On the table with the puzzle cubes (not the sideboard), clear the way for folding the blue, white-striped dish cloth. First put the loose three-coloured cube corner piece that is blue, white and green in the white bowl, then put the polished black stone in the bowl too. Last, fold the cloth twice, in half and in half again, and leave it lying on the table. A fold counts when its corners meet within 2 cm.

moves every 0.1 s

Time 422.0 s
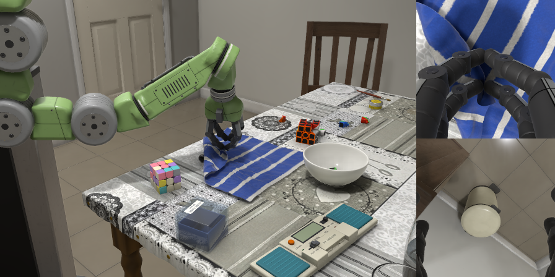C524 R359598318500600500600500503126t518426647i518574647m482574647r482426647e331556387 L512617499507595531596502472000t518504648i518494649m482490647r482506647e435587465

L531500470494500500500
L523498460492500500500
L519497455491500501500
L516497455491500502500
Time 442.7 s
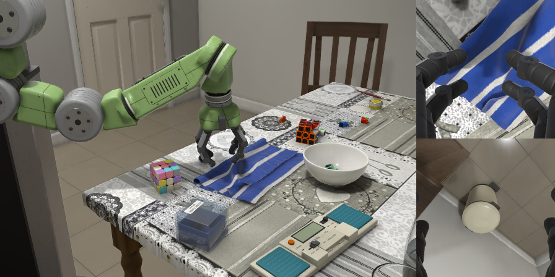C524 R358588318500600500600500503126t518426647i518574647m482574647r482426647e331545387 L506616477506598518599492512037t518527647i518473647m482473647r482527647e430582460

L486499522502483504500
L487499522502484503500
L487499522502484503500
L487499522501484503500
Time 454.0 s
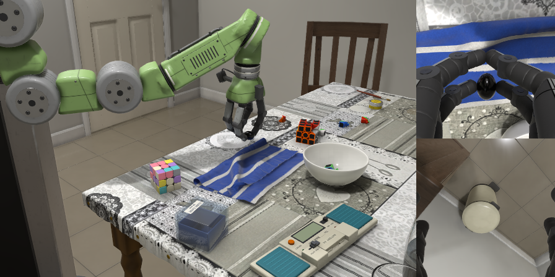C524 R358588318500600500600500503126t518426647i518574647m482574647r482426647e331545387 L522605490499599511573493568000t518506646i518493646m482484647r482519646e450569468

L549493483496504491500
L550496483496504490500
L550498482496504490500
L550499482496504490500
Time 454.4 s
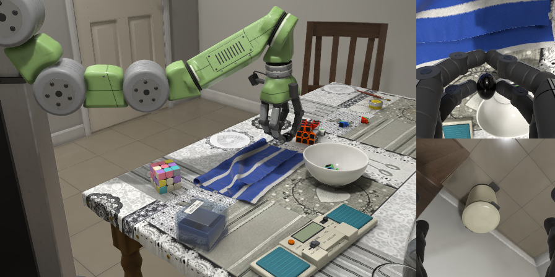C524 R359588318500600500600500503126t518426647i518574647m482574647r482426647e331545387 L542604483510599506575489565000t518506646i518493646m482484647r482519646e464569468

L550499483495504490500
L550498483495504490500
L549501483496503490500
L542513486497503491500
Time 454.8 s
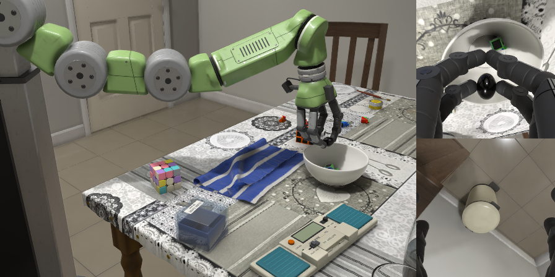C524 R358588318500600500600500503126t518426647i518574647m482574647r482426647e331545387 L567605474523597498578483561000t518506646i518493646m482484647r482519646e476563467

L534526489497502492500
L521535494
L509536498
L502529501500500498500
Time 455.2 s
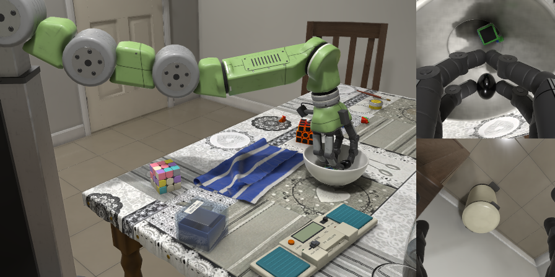C524 R359588317500600500600500503126t518426647i518574647m482574647r482426647e331545387 L575619471527596496577480560000t518506646i518493646m482484647r482519646e480560466

L499520501i500503499
L498510501t500502500i500499500m500502499r500498499
L498503501t500510501i500491501m500498500r500500499
Lt500514501i500486501m500495500r500502500
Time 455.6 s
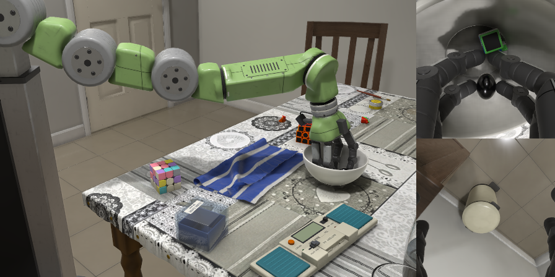C524 R358588317500600500600500503126t518426647i518574647m482574647r482426647e331545387 L575623471528596496577479560007t518512647i518489646m482482647r482520646e480562466

R499499502 Lt500513500m500495500r500502500
Lt500507500
hold
hold
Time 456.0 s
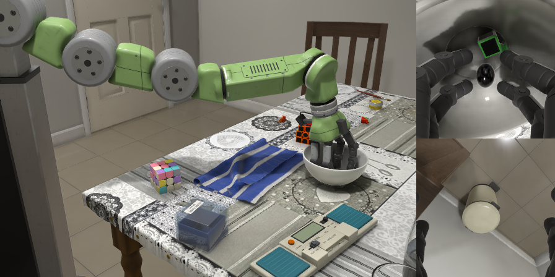C524 R358588318500600500600500503126t518426647i518574647m482574647r482426647e331545387 L575623471529596496577479560026t518521647i518479647m482478647r482521646e480562466

Li500499500
hold
hold
hold
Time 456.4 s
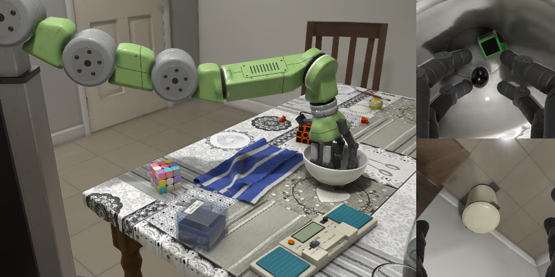C524 R358588318500600500600500503126t518426647i518574647m482574647r482426647e331545387 L575623471529596496577479560027t518522647i518479647m482478647r482521646e480562466

hold
hold
L498498500
hold
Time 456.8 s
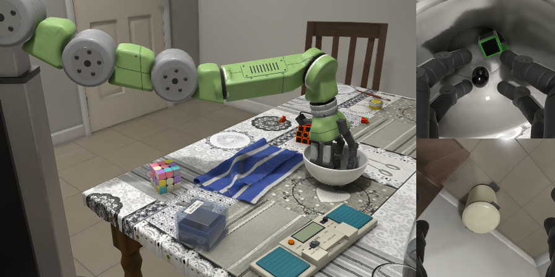C524 R358588318500600500600500503126t518426647i518574647m482574647r482426647e331545387 L575623471529596496577479560027t518522647i518478647m482478647r482521646e480562466

hold
hold
hold
hold
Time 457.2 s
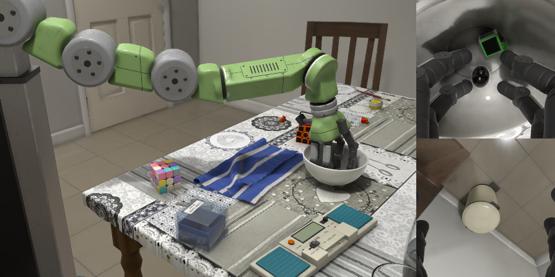C524 R358588318500600500600500503126t518426647i518574647m482574647r482426647e331545387 L575623471529596496577479560027t518522647i518478647m482478647r482521646e480563466

hold
L498499501
hold
hold
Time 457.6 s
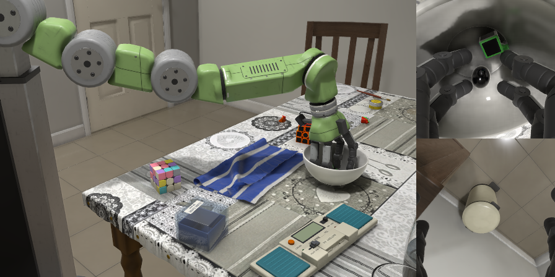C524 R358588318500600500600500503126t518426647i518574647m482574647r482426647e331545387 L575623471529596496577479560027t518522647i518478647m482478647r482521646e480563466

L498487501
L497474501
L493462501500502500500
L488458501500504500500t500503500i500497500m500498500r500503500
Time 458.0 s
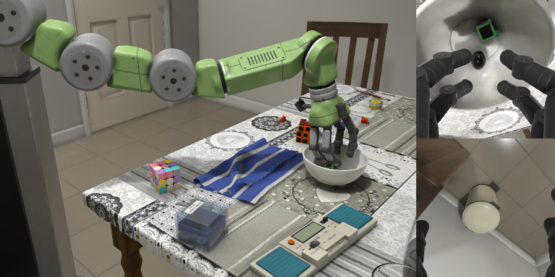C524 R358588318500600500600500503126t518426647i518574647m482574647r482426647e331545387 L574614471529596496578479559027t518522647i518478647m482478647r482521646e479562466

L480466499501509500500m500497500r500504500
L473481497503515501500t500503500i500497500
L470494497503518501500
L470499497503518501500
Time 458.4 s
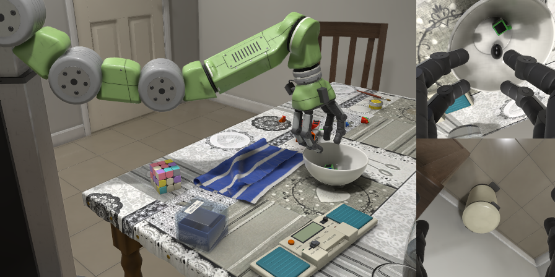C524 R358588318500600500600500503126t518426647i518574647m482574647r482426647e331545387 L564604470528596494587477543034t518525647i518475647m482475647r482525646e473568466

L470501497503519501500
L470501496503519501500
L469502496503518501500
L470503497503518501500
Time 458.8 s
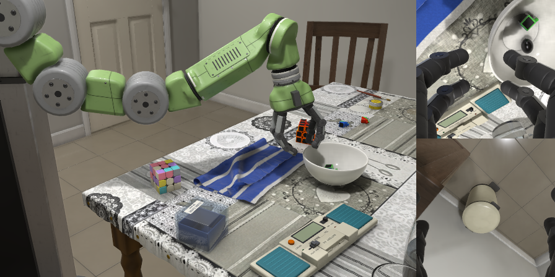C524 R358588318500600500600500503126t518426647i518574647m482574647r482426647e331545387 L549605468526596491596476513034t518525647i518475647m482475647r482525646e464575465

L470505497503519501500
L470506496503519500500
L469508496503519501500
L469510497503519501500
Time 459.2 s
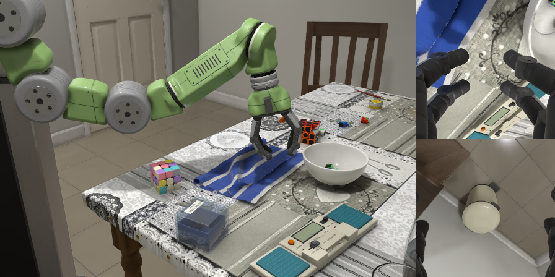C524 R358588318500600500600500503126t518426647i518574647m482574647r482426647e331545387 L537608466523597489596476485034t518525647i518475647m482475647r482525646e454580464

L469513497503518501500
L469514496503518501500
L469514496503518501500
L469514496503518501500
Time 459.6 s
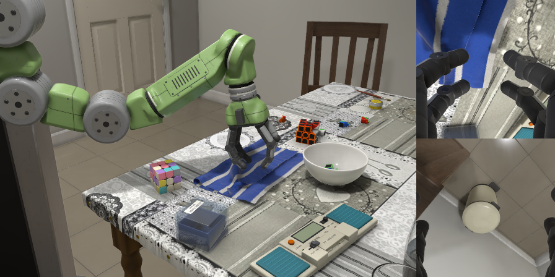C524 R358588318500600500600500503126t518426647i518574647m482574647r482426647e331545387 L523614464519597488588477459034t518525647i518475647m482475647r482525646e443584463

L469514497503518500500
L471515497502517500500
L480517497502512501500
L490518498501507501500
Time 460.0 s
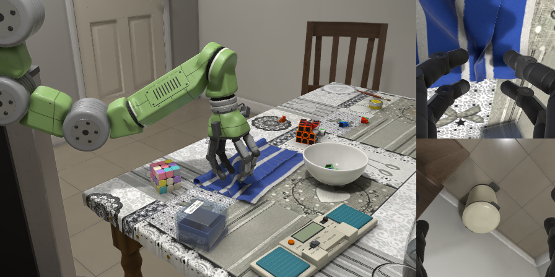C524 R358588318500600500600500503126t518426647i518574647m482574647r482426647e331545387 L513621462517598487578479440034t518525647i518475647m482475647r482525646e433588461

L499517497
L504513496500501500500
L507506495
L508500493
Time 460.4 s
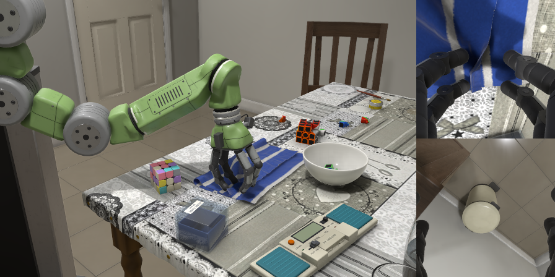C524 R359588318500600500600500503126t518426647i518574647m482574647r482426647e331545387 L515626460516598487576480439034t518525647i518475647m482475647r482525646e433591461

L509496492
L509495492
L509496492
L508500492
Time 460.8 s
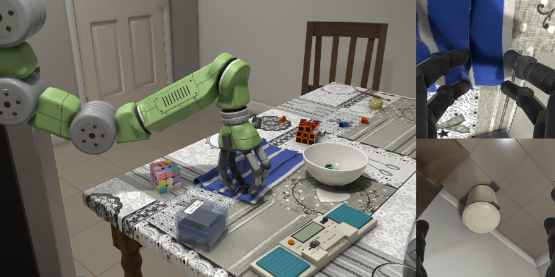C524 R358588318500600500600500503126t518426647i518574647m482574647r482426647e331545387 L520625456516598487577480439034t518525647i518475647m482475647r482525646e437590460

L506504495
L503507498
L500505500
L499501500
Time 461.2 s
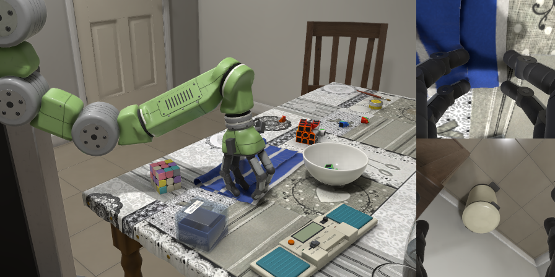C524 R358588318500600500600500503126t518426647i518574647m482574647r482426647e331545387 L521627455516598487577480439034t518525647i518476647m482476646r482525646e438590459

L496501496
L493501492
L492500491i500499500
L492500490
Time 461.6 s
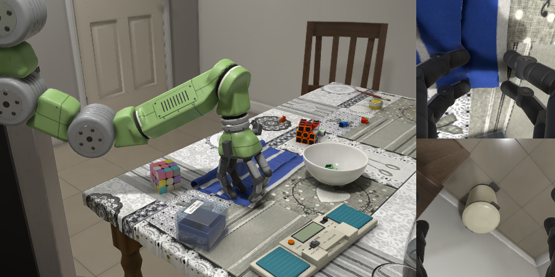C524 R358588318500600500600500503126t518426647i518574647m482574647r482426647e331545387 L519627451516598488576480439033t518525647i518476646m482476646r482525646e436591458

L492500490m500498501
L491500490i500498500
L492500490
L493499492
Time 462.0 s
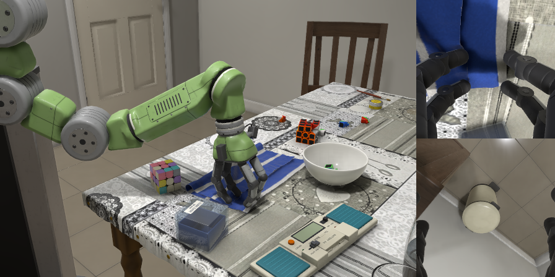C524 R358588318500600500600500503126t518426647i518574647m482574647r482426647e331545387 L516627447516598487576479439034t518525647i518475646m482476646r482525646e433592457

L495491495m500498501
L499483501m500498500
L504479514501500502500i500501501m500499500
L509482527502500504500i500501500m500500499
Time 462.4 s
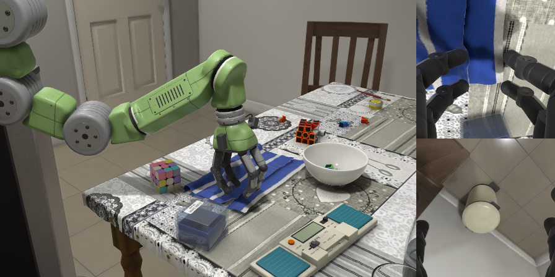C524 R358588318500600500600500503126t518426647i518574647m482574647r482426647e331545387 L516620450514598488577482439035t518525647i518474647m482474647r482525646e435589457

L514490537503500504500m500501500
L516497542504500505500
L516500543505500505500
L514501539504500504500
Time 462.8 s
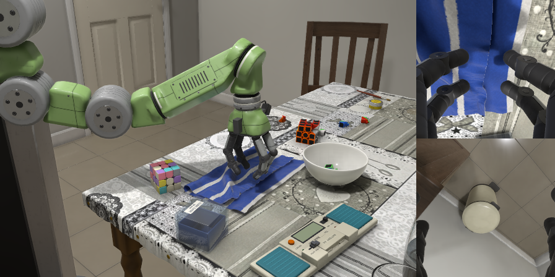C524 R358588318500600500600500503126t518426647i518574647m482574647r482426647e331545387 L523619465507599493578490438034t518525647i518475646m482475647r482525646e445581462

L510501530503500503500
L506500520503500502500
L503499511
hold
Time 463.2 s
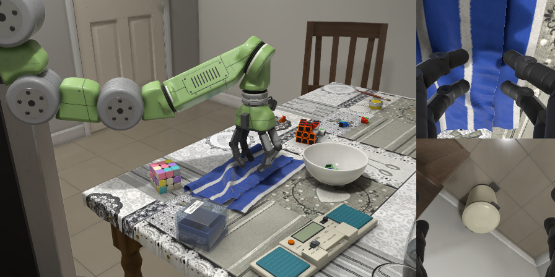C524 R358588318500600500600500503126t518426647i518574647m482574647r482426647e331545387 L526620475504600497578495438034t518525647i518475646m482475647r482525646e450578465

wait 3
Le497479500
Le497479500
Le497479500
L500499501
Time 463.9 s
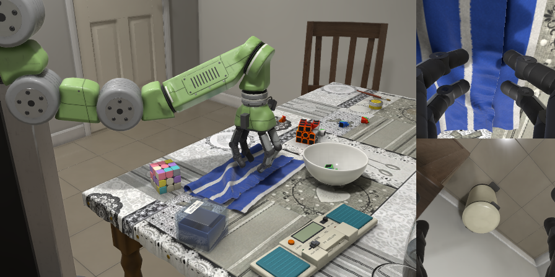C524 R358588318500600500600500503126t518426647i518574647m482574647r482426647e331545387 L526620475504600497578495438034t518525647i518475646m482475647r482525646e450578465

hold
hold
L501507499500501500500
L502514498
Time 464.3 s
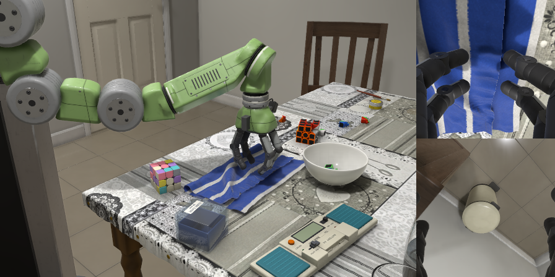C524 R358588318500600500600500503126t518426647i518574647m482574647r482426647e331545387 L527622474504600497578495437034t518525647i518475646m482475647r482525646e451579465

L502515499500501500500
L502512500
L501510500499501500500
L499508501
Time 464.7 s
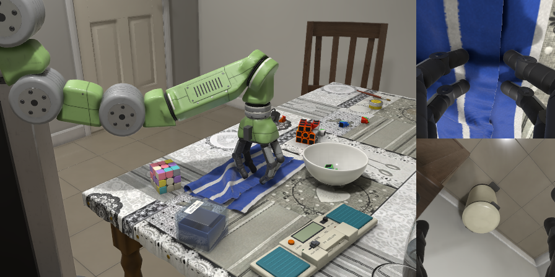C524 R358588318500600500600500503126t518426647i518574647m482574647r482426647e331545387 L528627474503600497577495436034t518525647i518475646m482475647r482525646e451581465

L498504501
Lt500497500i500502500m500503500r500498500
L498502501t500494500i500504500m500505500r500496500
L497502502r500496500
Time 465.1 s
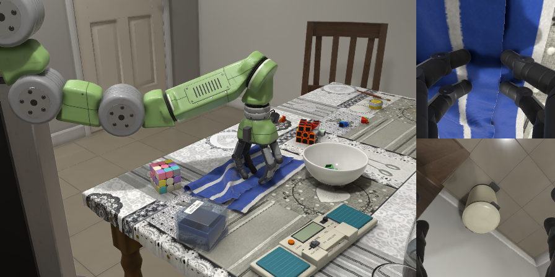C524 R358588318500600500600500503126t518426647i518574647m482574647r482426647e331545387 L527628474503600497577495436029t518522647i518477646m482477646r482524646e451582465

L496502503t500494499i500504500m500505500r500496500
L496502503t500494500i500504501m500504501r500496501
L496501503t500495500i500503501m500504501r500496501
L497501503t500496500i500503501m500504501r500495500
